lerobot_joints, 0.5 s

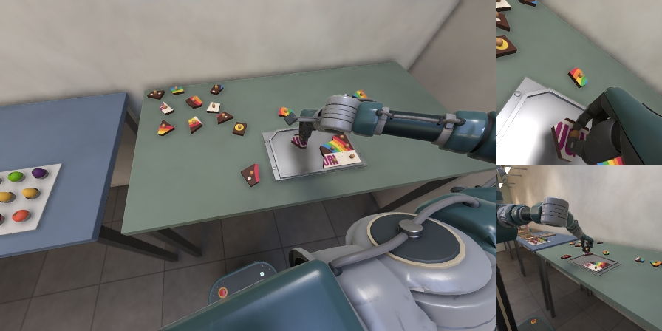R joints 49 90 -69 126 41 -58 74, 440 -359 75, 2 0 -100, 94 -34 1, 3, tips 15 33 124, 16 57 126, 6 45 64, -10 42 57, -22 41 53. Torso joints 716. Base. Head -22 58. Camera 116 -32 572, 49 -19 -85, -38 -93 0
{"j1.pos": 49.1, "j2.pos": 90.3, "j3.pos": -68.6, "j4.pos": 126.4, "j5.pos": 40.6, "j6.pos": -57.9, "j7.pos": 73.8, "grip.pos": 3, "thumb_x.pos": 14.8, "thumb_y.pos": 32.6, "thumb_z.pos": 124.4, "index_x.pos": 15.8, "index_y.pos": 57.0, "index_z.pos": 126.0, "middle_x.pos": 6.3, "middle_y.pos": 45.0, "middle_z.pos": 64.4, "ring_x.pos": -10.0, "ring_y.pos": 42.0, "ring_z.pos": 57.5, "little_x.pos": -21.5, "little_y.pos": 40.9, "little_z.pos": 52.5, "t1.pos": 715.6, "forward.pos": 0.0, "left.pos": 0.0, "turn_left.pos": 0.0, "pan.pos": -22.0, "tilt.pos": 58.2}

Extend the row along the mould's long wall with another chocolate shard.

{"j1.pos": 47.0, "j2.pos": 103.8, "j3.pos": -79.9, "j4.pos": 132.2, "j5.pos": 30.9, "j6.pos": -42.5, "j7.pos": 79.0, "grip.pos": 0, "thumb_x.pos": 15.3, "thumb_y.pos": 40.0, "thumb_z.pos": 122.6, "index_x.pos": 16.6, "index_y.pos": 50.0, "index_z.pos": 123.5, "middle_x.pos": 6.3, "middle_y.pos": 44.3, "middle_z.pos": 64.9, "ring_x.pos": -10.1, "ring_y.pos": 42.2, "ring_z.pos": 57.2, "little_x.pos": -21.1, "little_y.pos": 40.9, "little_z.pos": 52.5, "t1.pos": 715.1, "forward.pos": 0.0, "left.pos": 0.0, "turn_left.pos": 0.0, "pan.pos": -22.0, "tilt.pos": 58.2}
